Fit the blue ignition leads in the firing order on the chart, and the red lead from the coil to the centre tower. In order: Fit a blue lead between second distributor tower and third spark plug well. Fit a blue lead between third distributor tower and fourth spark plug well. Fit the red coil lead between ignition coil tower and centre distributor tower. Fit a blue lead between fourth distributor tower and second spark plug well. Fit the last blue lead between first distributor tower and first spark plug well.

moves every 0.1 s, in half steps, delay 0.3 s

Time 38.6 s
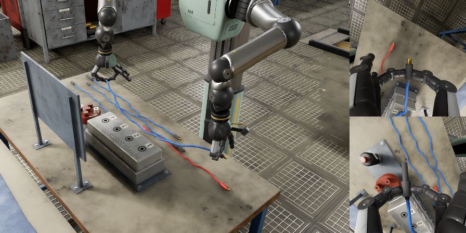C534 R427695615498600507598501522013t500481629i523603628m500512632r477603628e426589677 L542694483505600496462498408008t500516628i523422646m500490631r477422645e594599529

R463488491479530497500e485524548 L448486508506470521500
R473492479477530499500 L451492508504470522500t500491495i500500499m500516491
R489496470476530500500 L454494507503470521500t500492495m500514492
R521502449477526502500 L468496506501472520500t500491495m500516491
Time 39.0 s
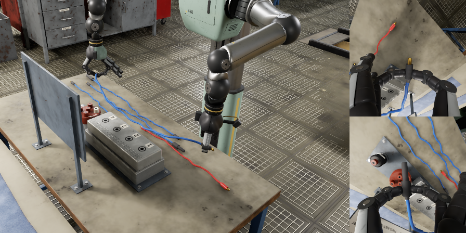C534 R418690613500600491600500499013t500481629i523603628m500512632r477603628e422591689 L530689485491600500483498401008t500516628i523422646m500490631r477422645e594598529

R548506430480524501500 L479496506500476521500m500515491
R567510420485516502500 L495500503500484518500t500490494m500517489
R574510418486510504500 L504504501499488513500t500491495i500500501m500515491
R574512421486506504500e517514435 L504504501498490511500t500492495m500514492
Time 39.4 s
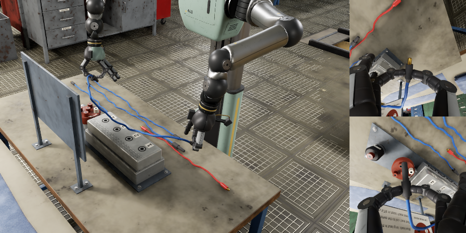C534 R421691601496597475598499478013t500481629i523603628m500512632r477603628e421596690 L521688486476597497504498400008t500516628i523423645m500490631r477422645e599601530

R571514421485504502500 L503502503498490511500
R566512422482498503500 L505500504498492511500i500501500
R561514421480490504500 L505500504498492511500
R549516423478482504500 L505500504499492510500
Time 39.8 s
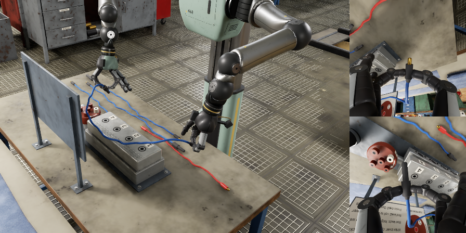C534 R436694583492594466596499473013t500481629i523603628m500512632r477603628e425600676 L522689485468594494513498401008t500516628i523422645m500490631r477422645e606603531

R535516430475478505500e511530475 L502500504499494507500
R519514448472482505500 L500500503499496504500
R507512464470488503500 L500498503500498503500
R501510480470496503500 L500496506500498503500
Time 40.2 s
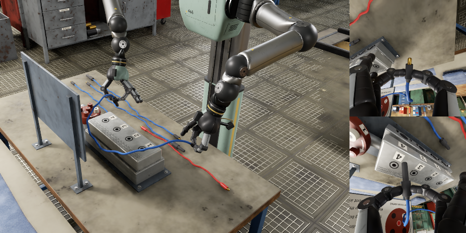C534 R447697565494587451599498484013t500481629i523603628m500512632r477603628e428606667 L523690485462592492519499402008t500516628i523423645m500490631r477422645e611605533

R498510487473500503500 L500498506
R498510490476500503500 L502498504
R499508489476498503500 L503498503499500502500
R498508487476498503500
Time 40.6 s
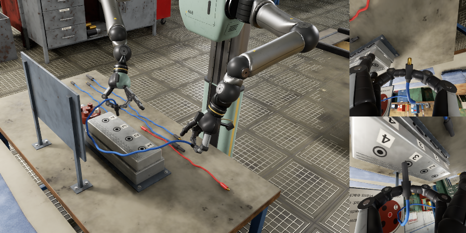C534 R448700558494575435599498489013t500481629i523603628m500512632r477603628e427614671 L522690485460591491520499402008t500516628i523423645m500490631r477422645e612605533

R499508489475500502500
R498510490475500502500 L499498504499498502500
R498510490477500502500
R498506490479500503500
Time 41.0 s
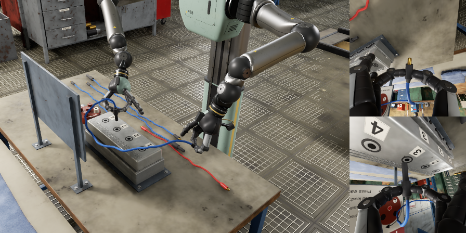C534 R448702554494563423599498490013t500481629i523603628m500512632r477603628e426621675 L523690485460591491520499402008t500516628i523423645m500490631r477422645e613605533

R499506492483500501500 L502496501
R500504497490500502500
Re504500493
hold
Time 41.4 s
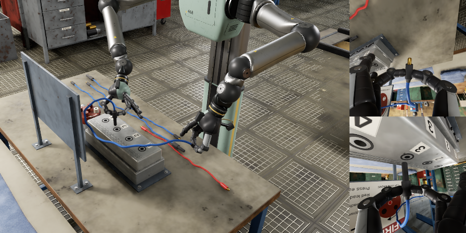C534 R448704551493551414599497490013t500481629i523603628m500512632r477603628e427628676 L523690485459591490521499402008t500516628i523423645m500490631r477422645e613605534

hold
hold
hold
hold
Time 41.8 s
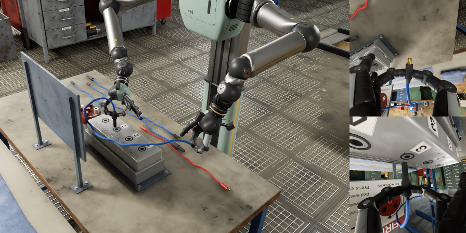C534 R448704551492550414599498490013t500481629i523603628m500512632r477603628e428628676 L523690485459591490521499402008t500516628i523423645m500490631r477422645e613605534

hold
R506500502
R510504501
R510508501
R507506501
R506502502497500500500
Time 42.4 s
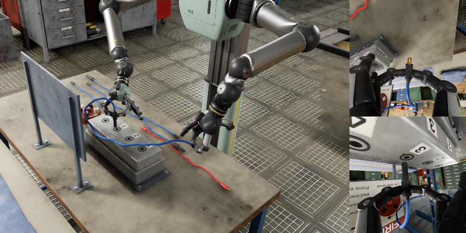C534 R449705551492550414599498490013t500481629i523603628m500512632r477603628e428629675 L523690485459591490521499402008t500516628i523423645m500490631r477422645e613605534

hold
hold
R500496503500500500500
hold
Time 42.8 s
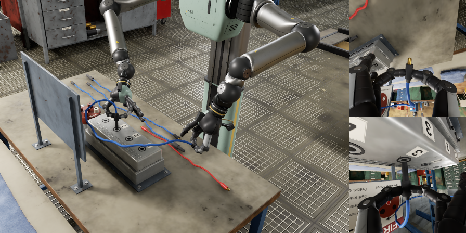C534 R450706550492549413599498490013t500481629i523603628m500512632r477603628e429630675 L523690485459591490521499402008t500516628i523423645m500490631r477422645e613605534

R500498503
hold
hold
hold
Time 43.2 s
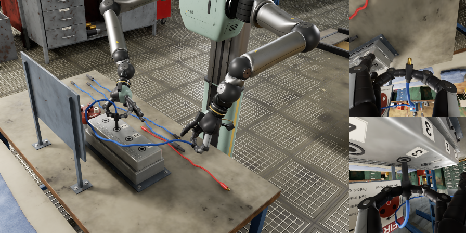C534 R450706550492549413599498490013t500481629i523603628m500512632r477603628e429630675 L523690485459591490521499402008t500516628i523423645m500490631r477422645e613605534

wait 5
R500504503
R500512503
R500516503
R500512503
R500510503
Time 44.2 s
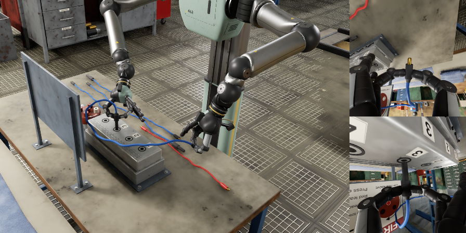C534 R450707550492549413599498490013t500481629i523603628m500512632r477603628e429631675 L523690485459591490521499402008t500516628i523423645m500490631r477422645e613605534

R500508503
hold
hold
hold
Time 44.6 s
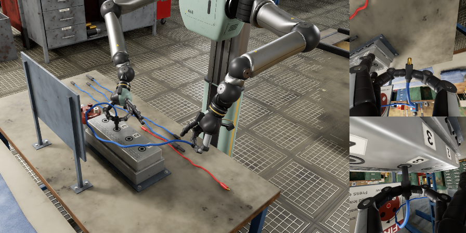C534 R450710550492549413599498490013t500481629i523603628m500512632r477603628e430633674 L523690485459591490521499402008t500516628i523423645m500490631r477422645e613605534

hold
hold
hold
hold
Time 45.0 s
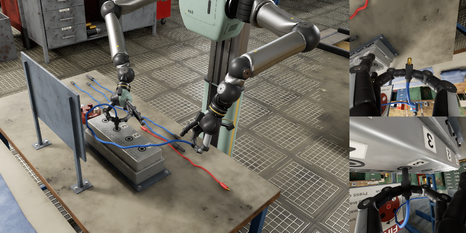C534 R450711550492549413599498490013t500481629i523603628m500512632r477603628e430633674 L523690485459591490521499402008t500516628i523423645m500490631r477422645e613605534

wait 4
R500508503
R500518506
R500524506
R500530506
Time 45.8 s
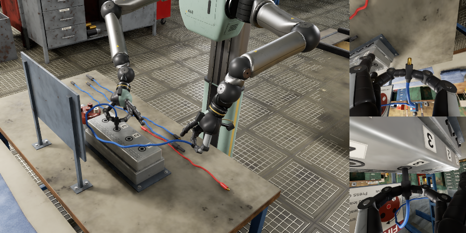C534 R449711550492549413599498490013t500481629i523603628m500512632r477603628e430633674 L523690485459591490521499402008t500516628i523423645m500490631r477422645e613605534

R502532504
R502538507503498500500
R500540506
R502534504e512516489
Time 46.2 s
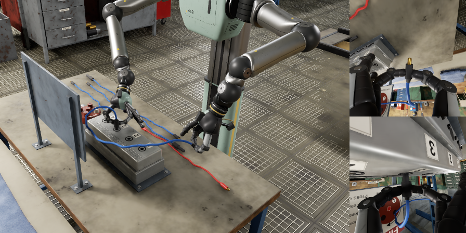C534 R449714550492548413599498490013t500482629i523603628m500512631r477603628e431636673 L523690485459591490521499402008t500516628i523423645m500490631r477422645e613605533

R502524507e508508491
hold
hold
hold
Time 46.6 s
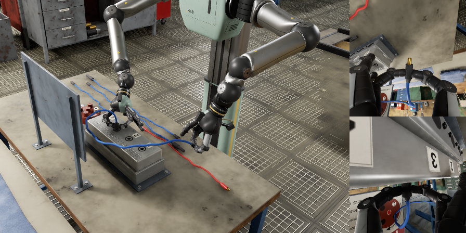C534 R449718550493548413600498490013t500482629i523603628m500513631r477603628e433638672 L523690485459591490521499402008t500516628i523423645m500490631r477422645e613605533

R500514506
R500506506
R502500504
R500496503
R500494503
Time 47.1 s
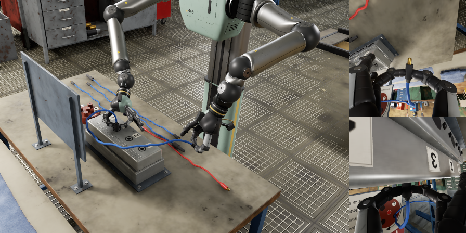C534 R449718550493549413600498491013t500482629i523603628m500513631r477603628e432637672 L523690485459591490521499402008t500516628i523423645m500490631r477422645e612605533

hold
hold
hold
hold
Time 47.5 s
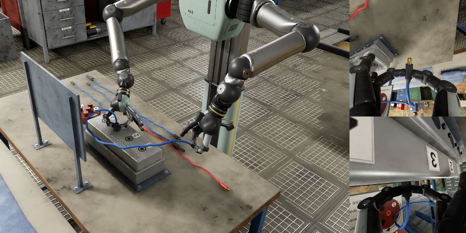C534 R449717550493550413600498491013t500482629i523603628m500513631r477603628e432637672 L523690485459591490521499402008t500516628i523423645m500490631r477422645e613605534

hold
Li500489495r500489494
Li500481489r500481489
Li500481488r500482488
Li500483488r500484488
Li500489491r500490492
hold
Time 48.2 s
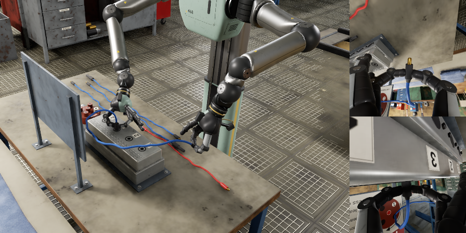C534 R449717550493549413600498491013t500482629i523603628m500513631r477603628e432637673 L523690485459591490521499402008t500516628i523410639m500490631r477409638e613605534

hold
hold
hold
R500498503t500506497m500490495 L487494521
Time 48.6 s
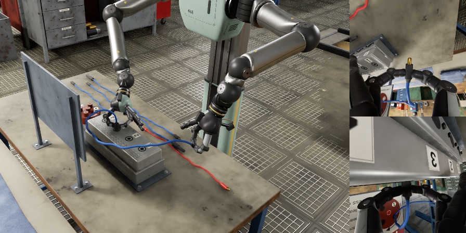C534 R449717550493549413600498491013t500482629i523603628m500513631r477603628e432637673 L523690485459591490521499402008t500516628i523397628m500490631r477397628e613605534

R500500503t500501500m500499500 L474492539
Rt500499500m500501500 L463488555500502500500
R502500507 L455486567
R503494518t500499500 L446486577502502501500
R503488530t500498500m500501500 L442484585502502501500
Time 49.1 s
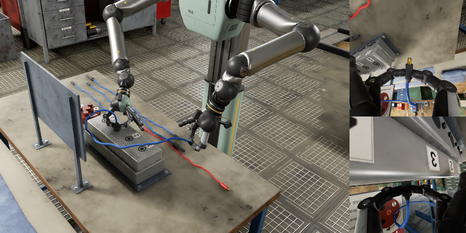C534 R449717550493549413600498490015t500481629i523603628m500514632r477603628e432637673 L519690490459591490521499402008t500516628i523396628m500490631r477397628e612605533

R504478544t500495500m500505500 L437482591500504500500
R504468554t500495500m500508499 L437482594
R500456564t500497500i500500501m500506499r500500501e471462552 L435480592500502500500e445490484
R495450573504498501500t500499500 L435482592502504501500e435488489
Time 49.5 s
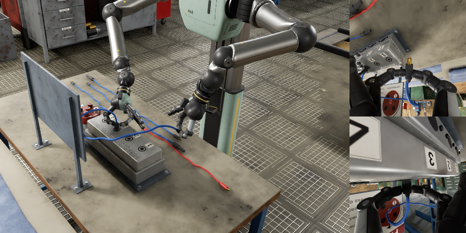C534 R450716554493549413600498491017t500480629i523603628m500515632r477603628e429635677 L507687507459591491520499402008t500516628i523396628m500490631r477397628e607605532

R477466584513492501500t500501500 L435482590
R460488595520486499500e474440575 L437484591
R446504599524482500500r500501499e481438571 L437484591500502500500
R441516598525482498500e488450559 L435484590500504500500
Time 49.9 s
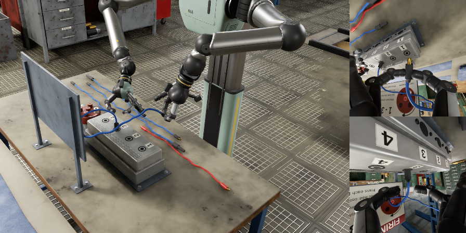C534 R449707568494551415600499492027t500476629i523603629m500521631r477603629e423626691 L493684526458591492517500402008t500516628i523396628m500490631r477397628e594603529

R441522595527482500500e494470559 L435486589500504500500
R440522596527482500500e498480557 L435488589
R440522596527482500500 L437496588500502500500
R441520595527482500500 L434500585
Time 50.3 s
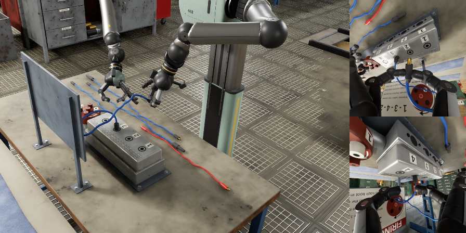C534 R438709589504566425600498504027t500477629i523601630m500521631r477601630e420615706 L479680546458591493516500401008t500516628i523396628m500490631r477397628e576600529

R443520593528482501500e502486528 L427514577499500504500
R443520593527482502500 L422526565498498509500
R443522593527482502500 L418534558498494511500
R441522592529482504500e502496504 L416536551497492516500
